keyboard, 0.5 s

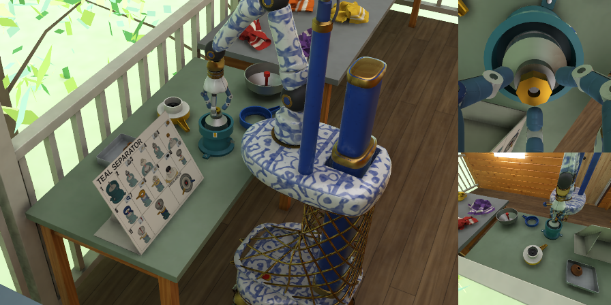R -43 1321 1855, 1 100 0, 79 -1 -61, 48, tips 0 -32 146, 27 16 146, -28 16 146. Base. Camera 2242, 0 64 77, 100 -1 0

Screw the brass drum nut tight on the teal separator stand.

> q2 x11 thumb 0 8 0 index -7 -4 0 middle 7 -4 0
